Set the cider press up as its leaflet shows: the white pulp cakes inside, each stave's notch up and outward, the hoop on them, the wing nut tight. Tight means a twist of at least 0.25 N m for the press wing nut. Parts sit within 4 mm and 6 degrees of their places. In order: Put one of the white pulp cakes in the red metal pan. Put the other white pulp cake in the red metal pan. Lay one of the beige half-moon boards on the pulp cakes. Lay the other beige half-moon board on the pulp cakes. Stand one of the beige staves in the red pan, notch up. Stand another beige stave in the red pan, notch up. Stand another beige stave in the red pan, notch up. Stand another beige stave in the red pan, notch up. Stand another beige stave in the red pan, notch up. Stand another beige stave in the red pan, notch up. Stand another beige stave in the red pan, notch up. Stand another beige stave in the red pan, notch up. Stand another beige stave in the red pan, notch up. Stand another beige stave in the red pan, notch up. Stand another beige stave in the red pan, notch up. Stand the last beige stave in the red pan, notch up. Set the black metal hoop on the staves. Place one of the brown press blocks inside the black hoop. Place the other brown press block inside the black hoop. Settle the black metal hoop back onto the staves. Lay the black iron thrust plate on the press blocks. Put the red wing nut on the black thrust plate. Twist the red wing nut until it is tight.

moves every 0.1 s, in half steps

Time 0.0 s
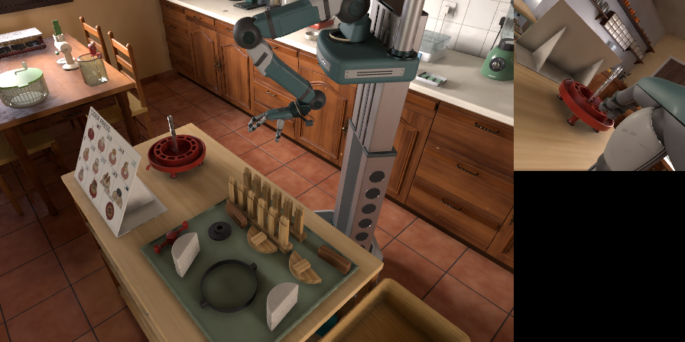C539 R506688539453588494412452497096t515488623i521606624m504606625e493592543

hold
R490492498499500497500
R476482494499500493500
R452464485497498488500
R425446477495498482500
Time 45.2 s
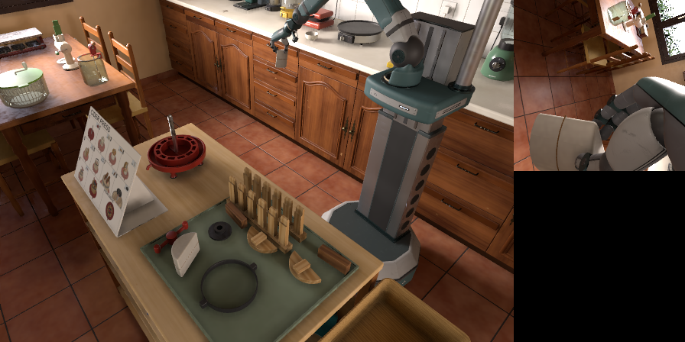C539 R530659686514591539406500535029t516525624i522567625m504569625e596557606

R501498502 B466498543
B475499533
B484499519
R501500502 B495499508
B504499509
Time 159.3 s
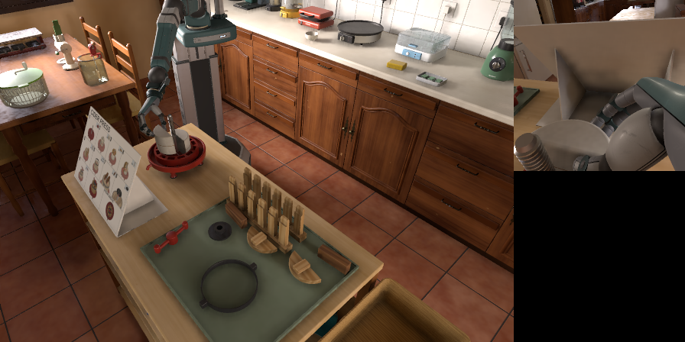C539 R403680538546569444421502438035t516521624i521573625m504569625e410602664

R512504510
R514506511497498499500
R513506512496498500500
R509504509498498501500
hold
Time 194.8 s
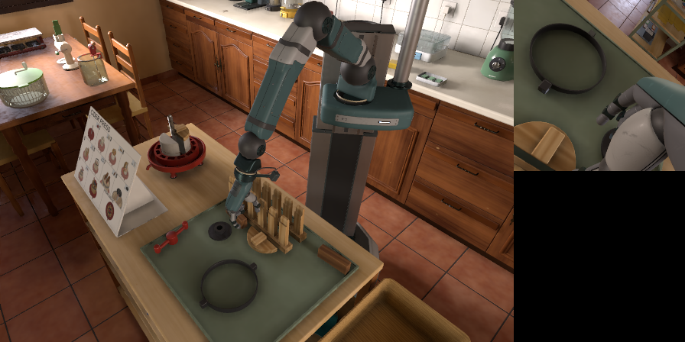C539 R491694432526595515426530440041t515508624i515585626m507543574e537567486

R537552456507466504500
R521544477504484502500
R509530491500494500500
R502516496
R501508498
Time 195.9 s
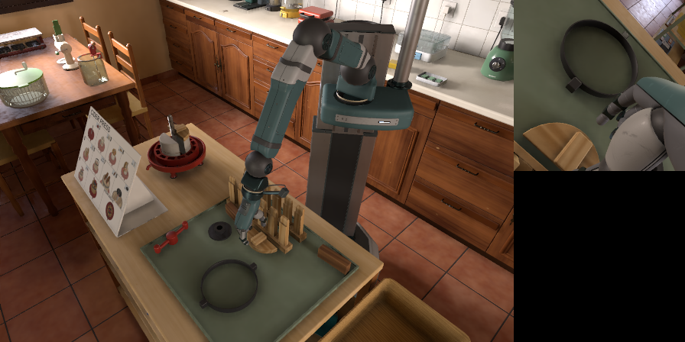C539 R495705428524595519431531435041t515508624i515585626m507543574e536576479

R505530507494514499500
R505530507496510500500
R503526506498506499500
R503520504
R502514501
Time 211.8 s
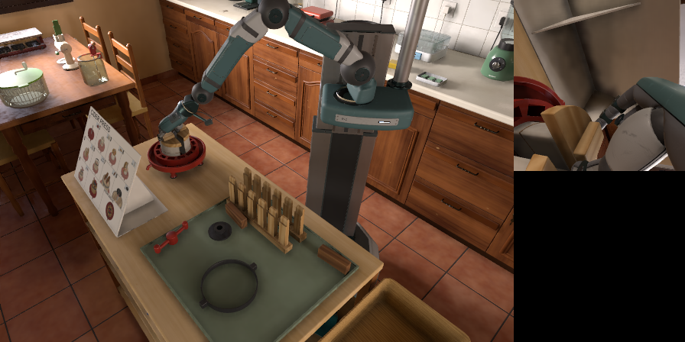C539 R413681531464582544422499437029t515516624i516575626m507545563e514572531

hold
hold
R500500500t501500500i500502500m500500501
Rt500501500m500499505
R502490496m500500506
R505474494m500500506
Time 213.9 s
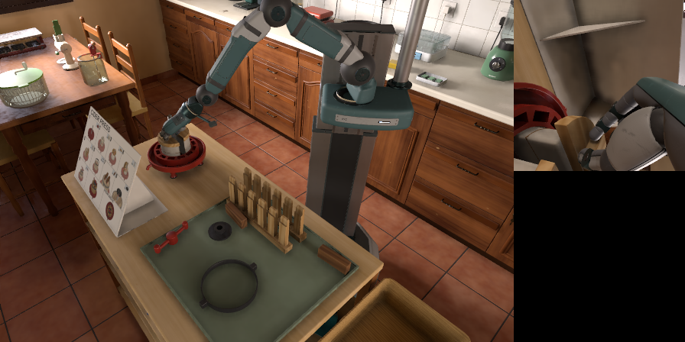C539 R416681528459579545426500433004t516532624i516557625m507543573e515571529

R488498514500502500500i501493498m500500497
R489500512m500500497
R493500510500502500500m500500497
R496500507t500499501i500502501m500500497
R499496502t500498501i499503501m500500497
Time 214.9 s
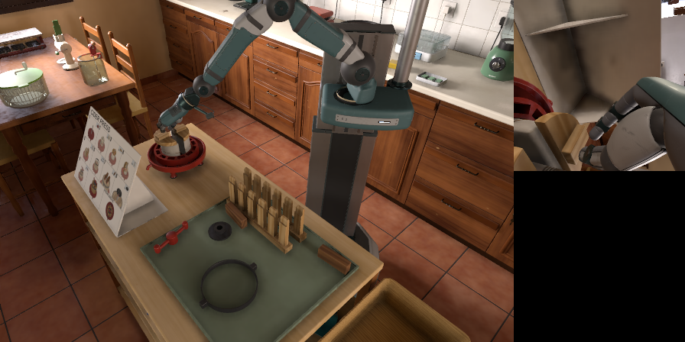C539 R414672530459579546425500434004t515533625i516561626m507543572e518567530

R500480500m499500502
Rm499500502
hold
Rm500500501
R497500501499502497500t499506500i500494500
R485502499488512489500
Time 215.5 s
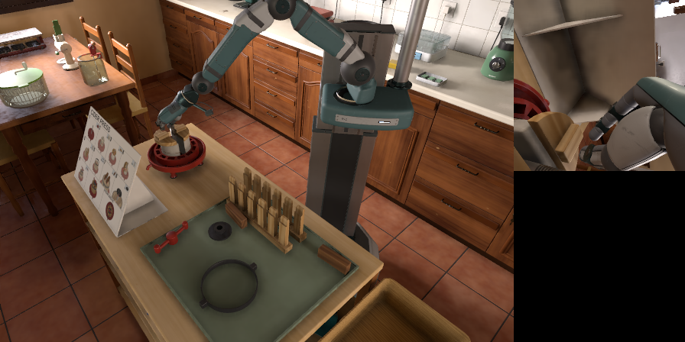C539 R414671530462581545424500435000t515536625i516558626m506543574e519566530

R470504498474524482500t500506500i501494500
R456508497460540477500t500506499i501494499
R447512497452554475500t501504499
R446512496446564478500t501508497i501492497m500500497
R452516497448568484500t501505498i501495498
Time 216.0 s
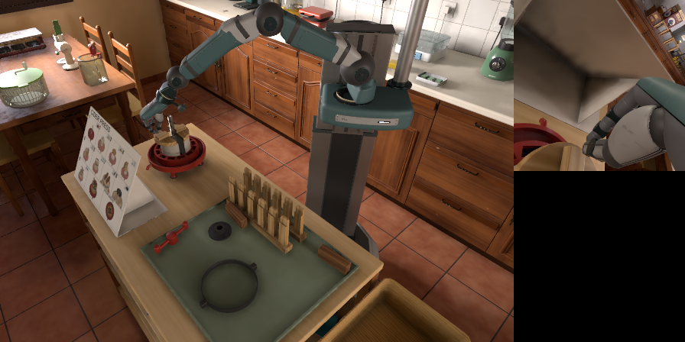C539 R402674528496599515403500478000t515541624i517552625m506543573e510578532

R466524500461552493500t500503499m500500497
R479532500476532499500m500500497
R491524500488516501500i500496499m500500497
R501514503i500497499
R508504506
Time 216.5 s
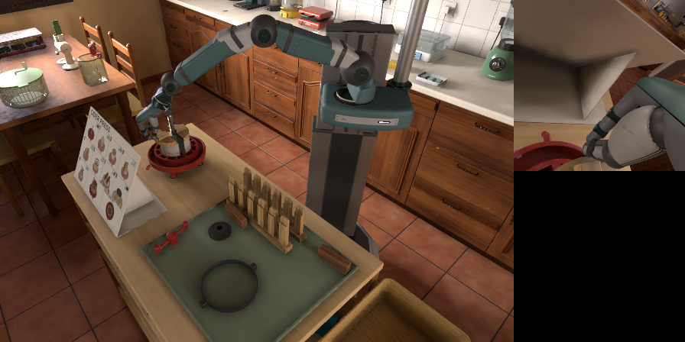C539 R399680528500600500400500500000t515541624i517552625m506543569e506587533

R511500508500500500500
R513500509500502500500
R512502511
R510500507
R505498503
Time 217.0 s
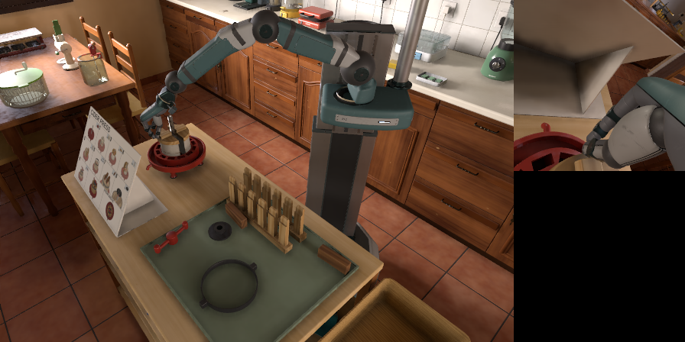C539 R402680530500600500400500501000t515541624i516553625m506543568e507584534

R500494500i501497499
R496486498
R496472498
R499460497t500503499
R499460497
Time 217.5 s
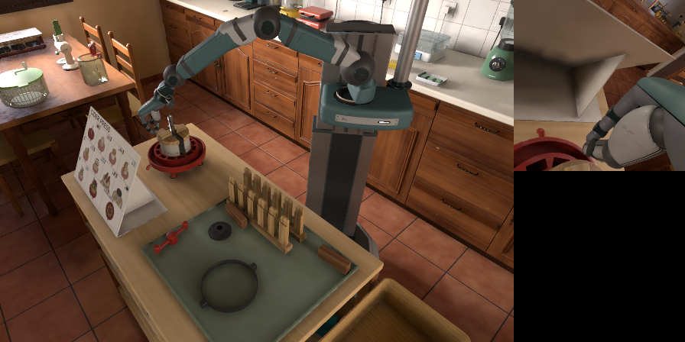C539 R401673530500600500400500500000t515541624i517553625m506543568e509582534

R500468500
R500482500
Rt500502499
hold
hold
R509502478498498499500t500501499i500499500
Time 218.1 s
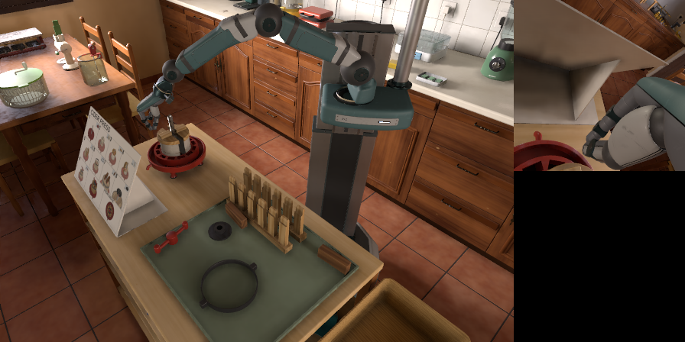C539 R401670530500600500400500500000t515541624i517552625m506543568e510580533

R523504449497496501500t500495500i499506501m500500502
R543504414495494502500t500488500i498513500m500500505
R560506385493492501500t500486500i498515500m500500506
R573508369491490500500i499510500m500500502
R581510367491488500500t500495500m500500501
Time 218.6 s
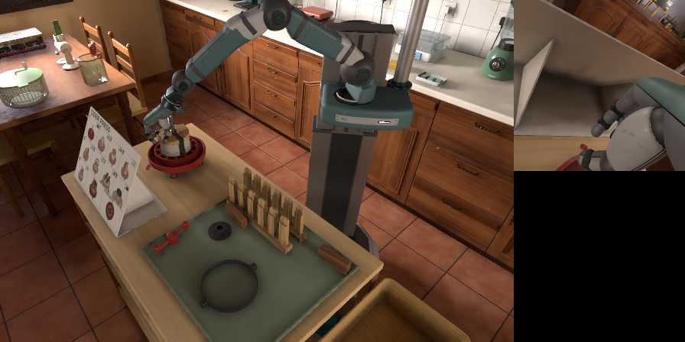C539 R414672505499600494400499494012t515528624i515566626m506543574e516571524

R589510370491488500500
R595510376491488500500
R600510383489488499500
R603510389490488497500
R607508396490488497500
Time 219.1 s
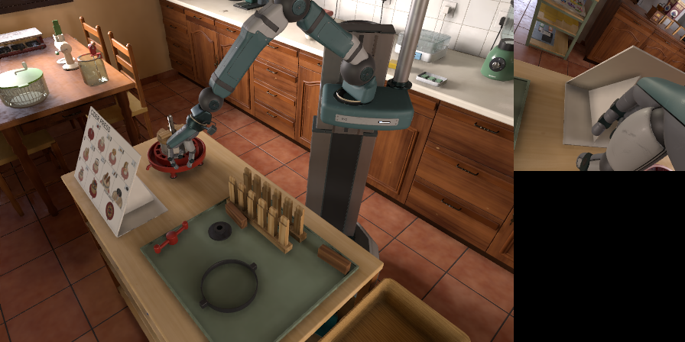C539 R440675473500599486402498482015t515526624i515567626m506543574e526562511

R610508402489486499500t500501501
R615510411489486499500
R618510417490486497500
R620510427490486497500
R620510434490486497500
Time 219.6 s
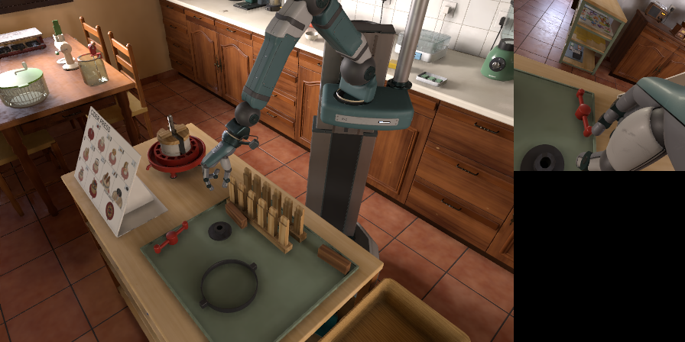C539 R471677451503597477405496470014t515527625i515567626m506543574e538556502

R621510442490486497500
R622510449490486497500
R619510459491486495500
R608508466491488495500
R583506476493490496500
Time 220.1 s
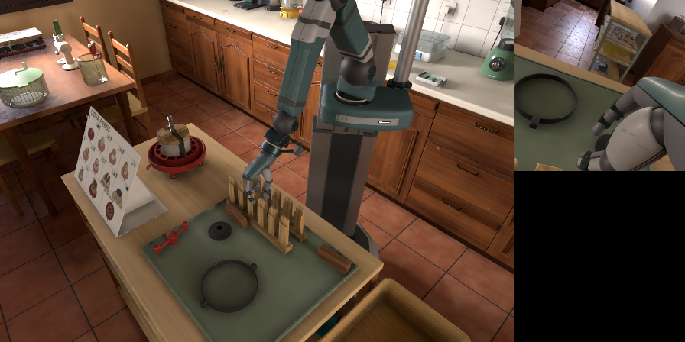C539 R502679439509595470409495459014t515527625i515567626m506543574e548552496

R556504484496492498500
R528502490
hold
R504500497
hold
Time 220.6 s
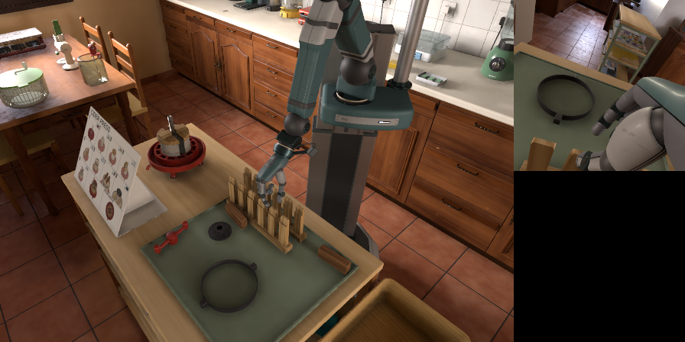C539 R510680437511594469410496456014t515527625i515567626m506543574e551551495

R501500498
hold
hold
R501500498
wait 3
R498516499
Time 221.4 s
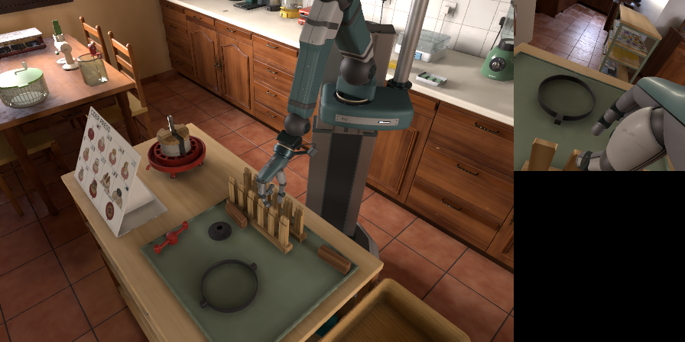C539 R510680437511594469410496456014t515527625i515567626m506543574e551552495

R497532501
R497538501
R500536500
R502522501
hold
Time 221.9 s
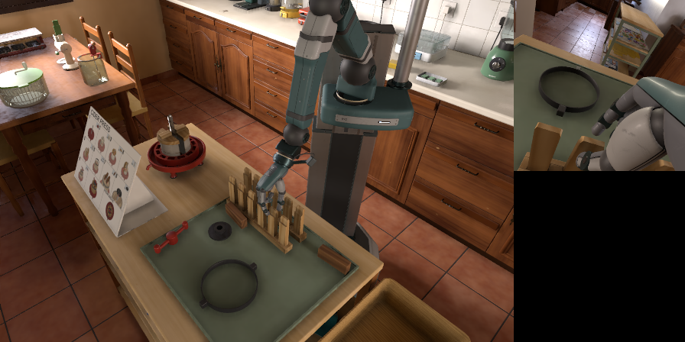C539 R509688437511594469410496456014t515527625i515567626m506543574e546557490

hold
Rt500506500i500495500
hold
Rt500506500i500495500
Rt500506500i500494500
Rt500506500i500495500
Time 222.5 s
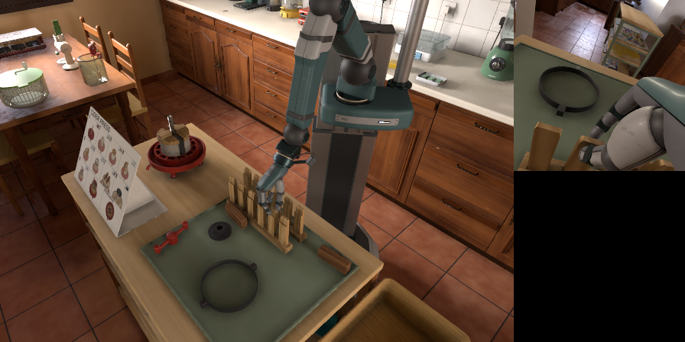C539 R509688437511594469410496456002t515535625i515560626m506543574e546557490

Rt500506500i501494500
Rt500506500i501494500
Rt500504498i501496498
Rt501506497i501493497m500500497
hold
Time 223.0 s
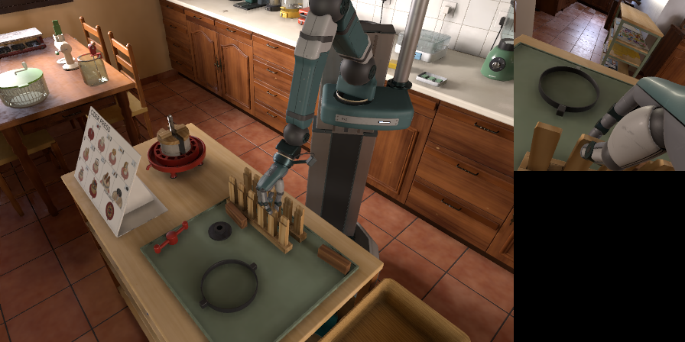C539 R509688437511594469410496456000t515537624i516557626m506543572e546557490

Rm500500497
Rm500500497
hold
R500498500m500500497
R500490500
R498480499
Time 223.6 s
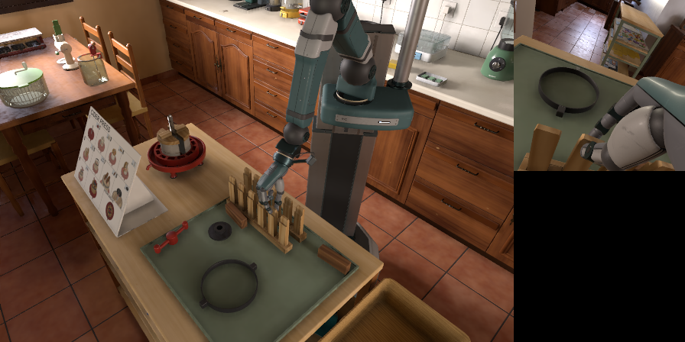C539 R509687437511594469410496456000t515537624i516557626m506544568e547557490

R492468498500502500500m500501498
R480460496500504500500
R455472490500506500500
R437490487500508500500
R434510488500508500500
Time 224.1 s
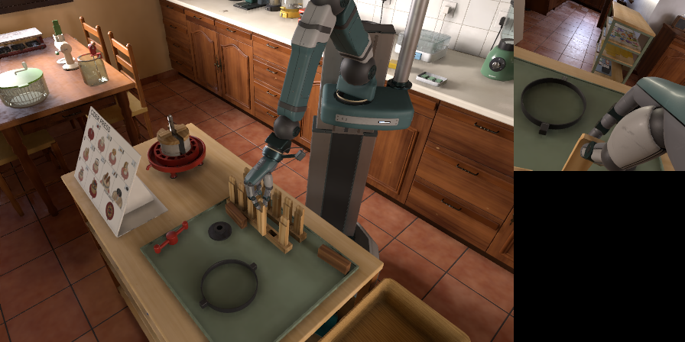C539 R499681434509594468408496461000t516537624i516557626m506545566e547554494

R444524491500508500500
R466524496
R487520500
hold
hold
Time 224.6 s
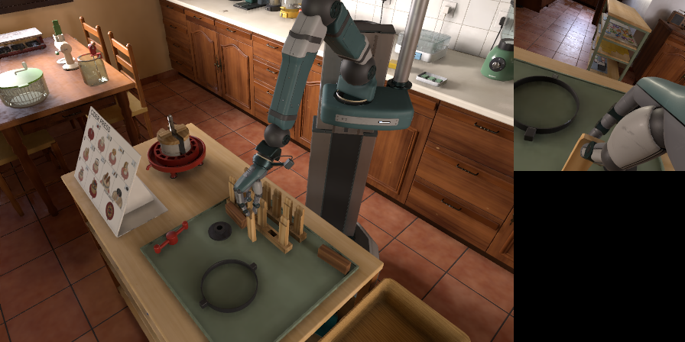C539 R493686433509594468407496463000t516537624i516557626m506545566e542559491

R499500502
hold
hold
hold
hold
R501500503
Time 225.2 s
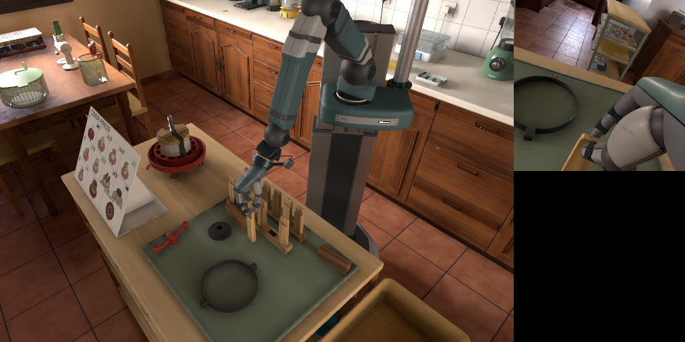C539 R493686433508594468407496463000t516537624i516557626m506545566e542560491

hold
hold
hold
R500506500499500502500
R500514500
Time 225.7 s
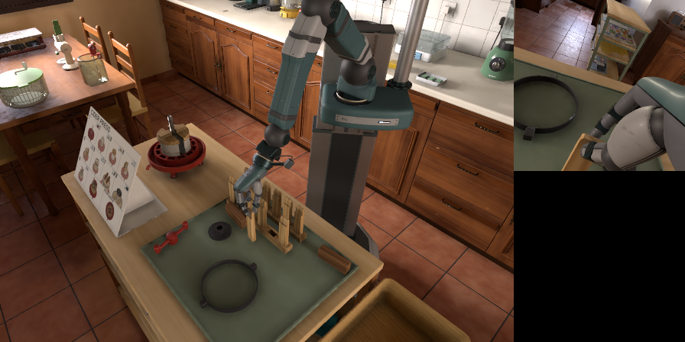C539 R493686434508594468407495463000t516537624i516557626m506545566e541560491

R500514500499500502500
R500510500496502500500
R501508503485516494500
R500506504473526491500
R500504504480520492500
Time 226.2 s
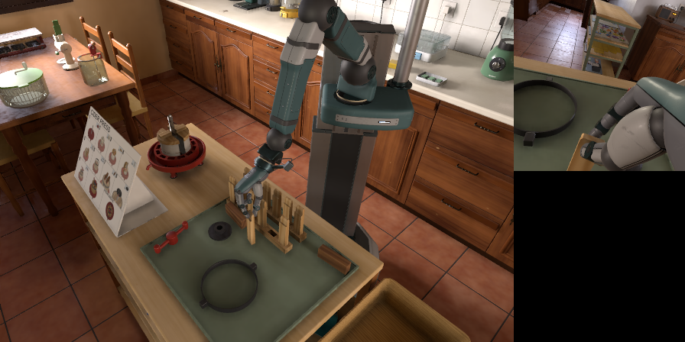C539 R493689434507591460404495471000t516537624i516557626m506545566e539563489

hold
R500500500504496500500
R499500497512488502500
R499500497510490503500
hold
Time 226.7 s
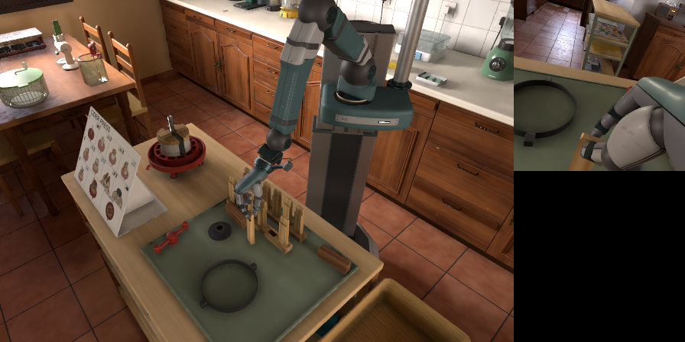C539 R493689434508591459404495472000t516537624i516557626m506545566e539562489

hold
R500490500
R497476501
R492458503500502500500
R482444509501504498500
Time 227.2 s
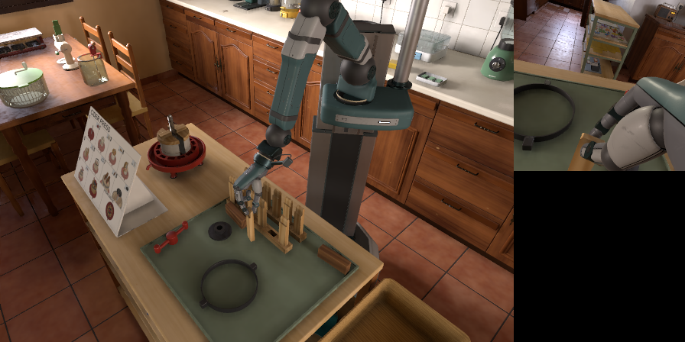C539 R492684434507591460404495472000t516537624i516557626m506545566e542559492

R460434520501510498500
R437428530500514500500
R419426543500518500500
R407424553498522499500
R405426561498522499500t500505499
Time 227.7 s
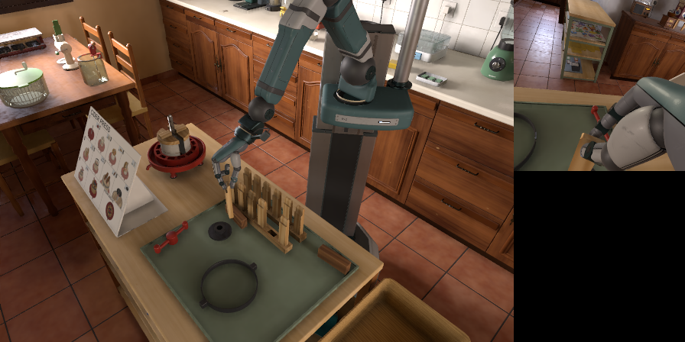C539 R474664443503591458401496486000t516537624i516557626m506545566e545550504

R407428566500522500500
R408430571500522500500
R410436577500522500500
R409452583500522500500
R410470590500522500500
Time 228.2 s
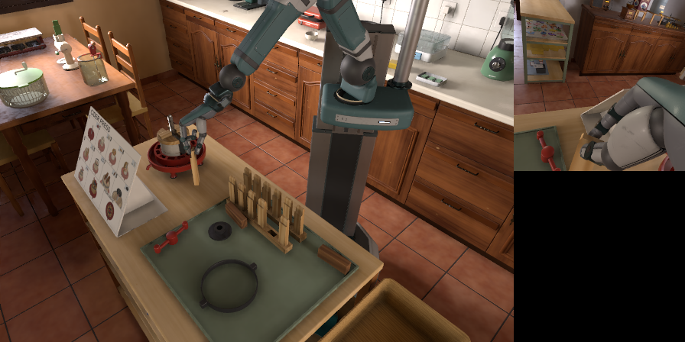C539 R449647462495591458400497507000t516537625i516557626m506545566e544547514

R413486597500524500500
R416498603498524499500
R421500608498524499500
R423502611500524500500
R429502618500524500500
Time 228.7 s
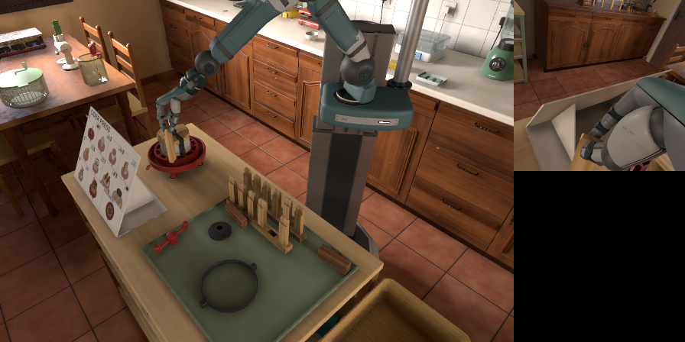C539 R426645489487590459404499529000t516537625i516557626m506545566e534552522

R433500623499524502500
R437500628499524502500
R443502630500524500500
R449500636500524500500
R454500639499524502500
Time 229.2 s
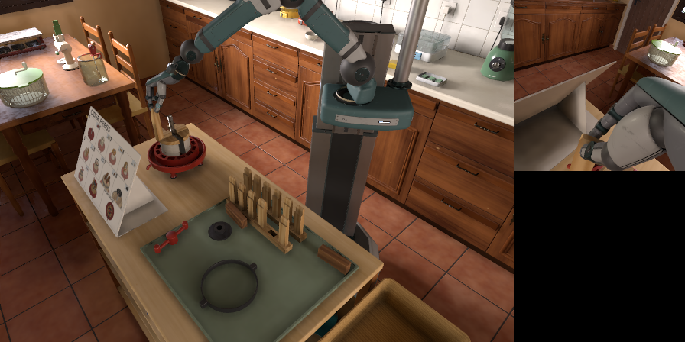C539 R410645523478590462413500549000t516537625i516557626m506545566e526558532

R461504638499522502500
R468514630500520500500
R476534605500516500500
R487558577499512502500
R496574543499508502500
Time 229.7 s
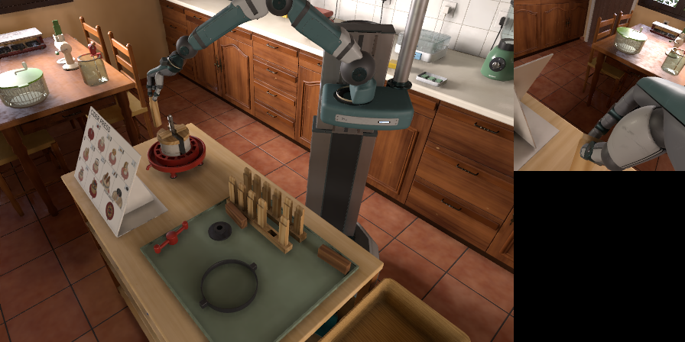C539 R401653553472589465423501563000t516537625i516557626m506545566e518567543

R502578517
R505566503
R505548498
R505530498
R505516498
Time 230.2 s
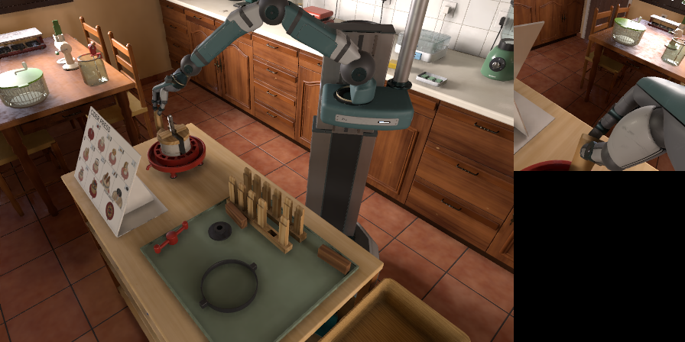C539 R402668554471589465424500565000t516537625i516557626m506545566e514574545

R503508499
hold
hold
hold
R501500498
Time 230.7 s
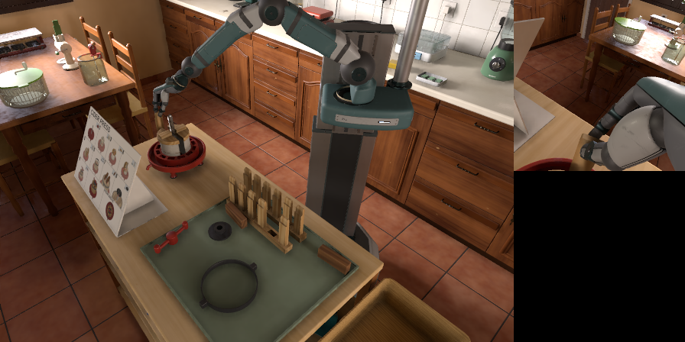C539 R402669554471589465424500565000t516537625i516557626m506545566e514574545

R501502494501498498500
R499504493502496496500
R499504493
R500506496
R501508498
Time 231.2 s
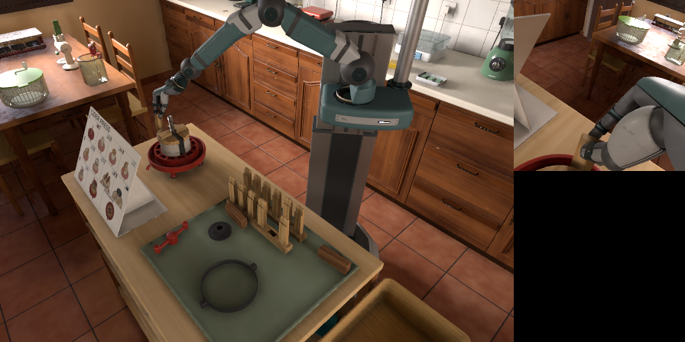C539 R403671553473590466422501563000t516537625i516557626m506545566e513575544

R500510500
R498510499
R499510497
R500510496
R500510496501498498500
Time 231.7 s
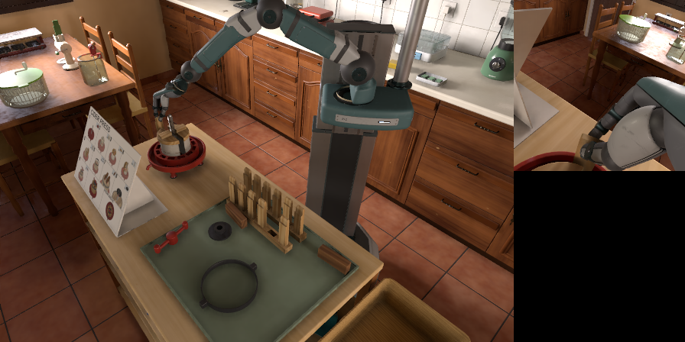C539 R402674552473590465422501563000t516537625i516557626m506545566e512577544

R499510497
R501510498500500500500
R501510498
R500510500
R500510500
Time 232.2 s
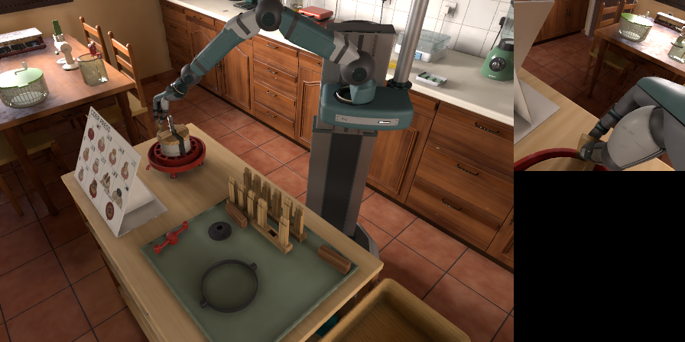C539 R402676552474590465422501562000t516537625i516557626m506545566e511578544

R500510500
R500510500
R500508500
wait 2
Rt500504499i501496499
Rt500501500i500499500
